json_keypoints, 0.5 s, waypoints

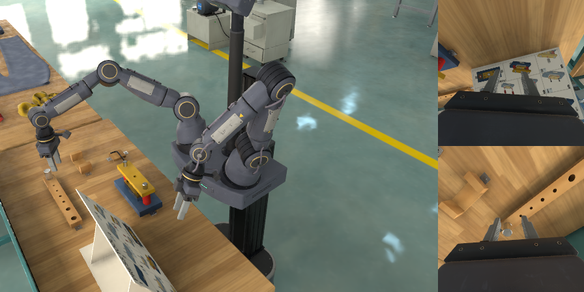R 581 -405 107, -3 6 -100, 62 78 3, 45. L 400 198 181, 42 0 -91, 37 91 17, 46. Base. Camera 911 948 1087, -55 -60 -58, -75 66 2
{"right": {"points": [584.9, -412.3, 226.7, 560.7, -430.2, 106.1, 601.1, -379.3, 108.0]}, "left": {"points": [348.8, 198.6, 289.8, 412.1, 228.5, 186.8, 387.6, 168.1, 175.5]}, "base": [0.0, 0.0, 0.000]}

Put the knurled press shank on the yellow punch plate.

{"right": {"points": [611.1, -447.9, 218.9, 593.9, -475.4, 98.9, 627.3, -419.6, 99.0]}, "left": {"points": [349.0, 198.4, 289.8, 412.2, 228.3, 186.8, 387.7, 167.9, 175.5]}}
